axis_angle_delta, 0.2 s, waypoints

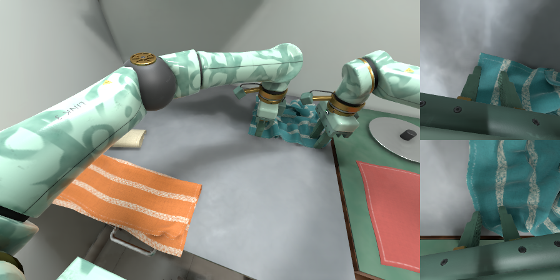R 639 -184 794, 0 0 -100, 98 22 0, 30. L 632 -12 794, 0 1 -100, 100 2 0, 30. Base. Head 18 50. Camera 229 24 1179, 61 20 -77, 31 -95 0

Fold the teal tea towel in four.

right position: 0.0 0.0 -0.2; gripper: 2.4
left position: 0.0 0.0 -0.1; gripper: 2.4
base: 0.0 0.0 0.0
